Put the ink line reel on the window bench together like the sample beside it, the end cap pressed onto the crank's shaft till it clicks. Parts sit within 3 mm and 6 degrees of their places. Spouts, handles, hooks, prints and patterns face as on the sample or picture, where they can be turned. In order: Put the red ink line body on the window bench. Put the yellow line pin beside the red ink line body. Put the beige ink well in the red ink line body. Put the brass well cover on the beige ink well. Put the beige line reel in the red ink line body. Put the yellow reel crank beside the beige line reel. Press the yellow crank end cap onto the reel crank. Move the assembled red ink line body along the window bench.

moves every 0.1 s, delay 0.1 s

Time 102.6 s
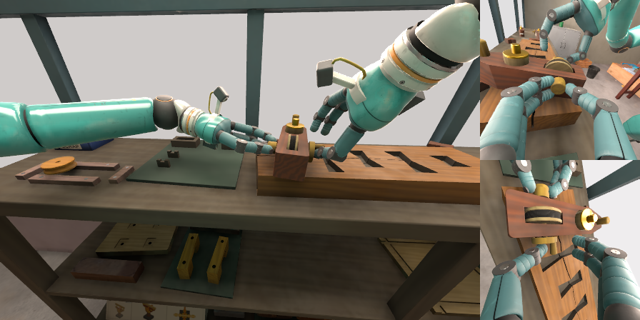C529 R537531324483577562524442578037t500472645i512526646m488526646e575523229 L513536326592521467469487406015t500516645i512484646m488484646e401518298 E533528

R495500501 L504500499m500516494
R493500502 L506500498t500480490i500515494m500517493
R491500503500500501500 L508500497t500478489i500517493m500519492
R489500503 L509500496t500475487i500518493m500521491
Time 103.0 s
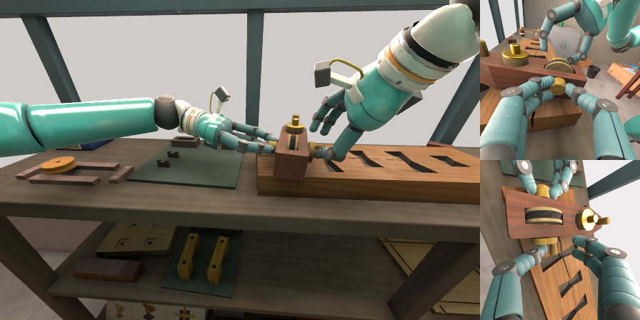C529 R537531324484577561523443578037t500472645i512526646m488526646e574523230 L514536326592521467469487406013t500515644i512484645m488485646e402519298 E533528

R488499503 L510500495i500519493m500522491
R488499503t500499501 L511500494t500473485i500520492
L510500494i500521492
L509500494t500473485m500522490
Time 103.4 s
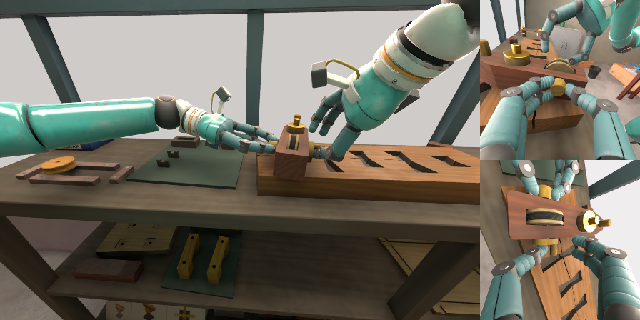C529 R536531324485578561523443579037t500472645i512526646m488526646e574523230 L514536326592521468470487405012t500514644i512484645m488485645e402519298 E533528

R491499502 L507500495i500522491m500523490
R493499502 L504500496t500472485
R496499501 L502500496
R499499500t500499501 L500500497
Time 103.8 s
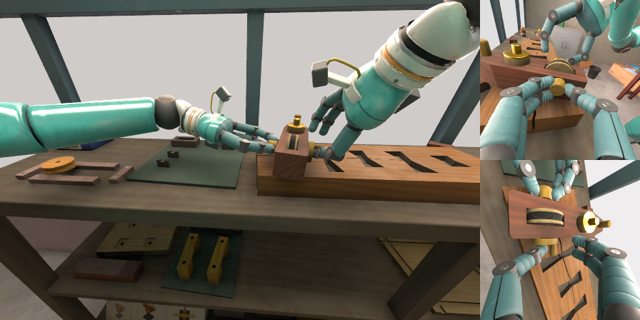C529 R536531324484578561523443579037t500472645i512526646m488526646e574523230 L514536326592521468470487406012t500514644i512484645m488485646e401519298 E533528

R501500499t500499501 L499500499
R503500499501501502500 L498500500
R505500496502501506500 L498500500t500475486i500521491m500522490
R505500494503500510500t500501499 L497500500t500481491i500517494m500518493
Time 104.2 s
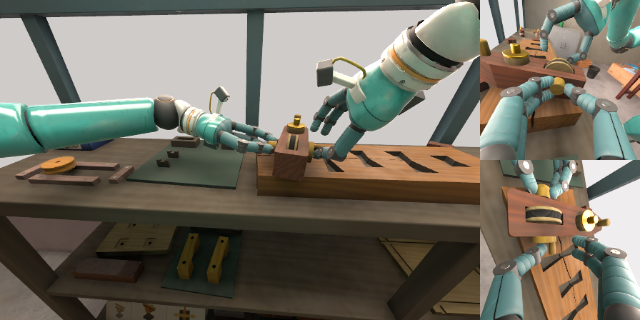C529 R537531323481576562526443578038t500471646i512526646m488526646e575524228 L513536326592521467469487406013t500513644i512483646m488484646e401519298 E533528

R504501495503500508500 Lt500483492i500515495m500517494
L498500501
Lt500483492m500516493
hold
